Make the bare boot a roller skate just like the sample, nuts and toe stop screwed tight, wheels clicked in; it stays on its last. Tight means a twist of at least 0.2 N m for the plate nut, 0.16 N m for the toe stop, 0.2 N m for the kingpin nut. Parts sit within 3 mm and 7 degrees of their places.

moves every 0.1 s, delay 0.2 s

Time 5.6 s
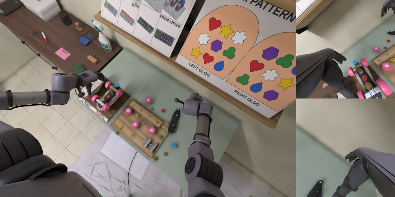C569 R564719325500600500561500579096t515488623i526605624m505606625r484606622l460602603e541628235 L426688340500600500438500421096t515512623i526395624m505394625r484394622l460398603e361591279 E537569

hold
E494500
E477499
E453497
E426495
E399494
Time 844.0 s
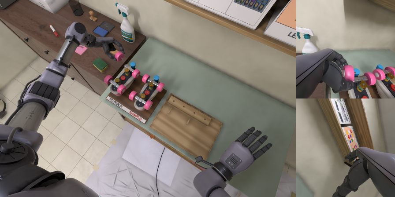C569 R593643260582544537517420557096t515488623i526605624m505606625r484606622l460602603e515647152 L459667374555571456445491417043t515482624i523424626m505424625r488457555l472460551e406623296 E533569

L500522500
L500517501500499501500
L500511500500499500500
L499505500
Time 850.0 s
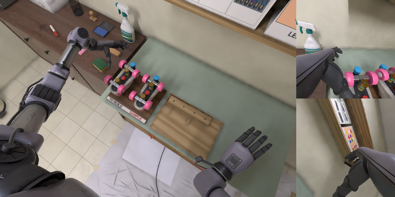C569 R593643260582544537517420557096t515488623i526605624m505606625r484606622l460602603e515647152 L460670373557570456449488415096t515536608i529368604m505368606r481370604l455376583e406624294 E533569

L501500498501496503500t500497502i499505505m500505505l501504505
L502500497502492505500m500505504
L504499495503488506500t500498501i500501500m500501500
L506498493504484508500t499500500i500502501m500501500
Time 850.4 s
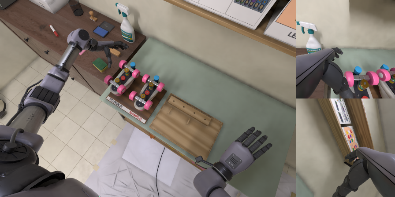C569 R593643260582544537517420557096t515488623i526605624m505606625r484606622l460602603e515647152 L460670373556573461455487411096t515534609i529372608m505372610r482372606l456379587e403626291 E533569

L507497492505480510500
L509497491505478511500t500501499m500501501
L510497491504478512500
L510497492504477513500i500500501
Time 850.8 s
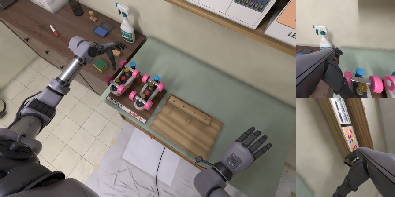C569 R593643260582544537518420557096t515488623i526605624m505606625r484606622l460602603e515647152 L463669370553583482484489402096t515534609i528374609m505373610r482373607l456379587e400633280 E533569

L510497492503477514500
L510497493501477513500
L510497494499477513500
L511498494497477514500
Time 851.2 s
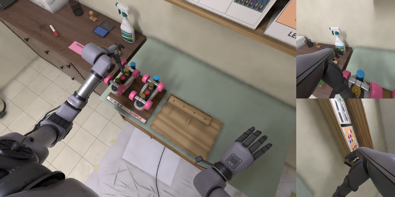C569 R593643260582544537517420557096t515488623i526605624m505606625r484606622l460602603e515647152 L466667368539592502522494403096t515533610i528374610m505373611r482373607l456379587e418644271 E533569

L511498493495477514500
L511498494494477514500
L510499495493478513500
L510499495493480511500
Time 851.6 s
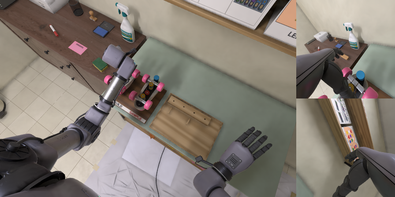C569 R593643260582544537517420557096t515488623i526605624m505606625r484606622l460602603e515647152 L469666365518598507556496417096t515533610i528374610m505373611r482373607l456379587e445647270 E533569

L509499495494483510500
L507499497495487508500
L505499498496490506500
L503499499498494503500
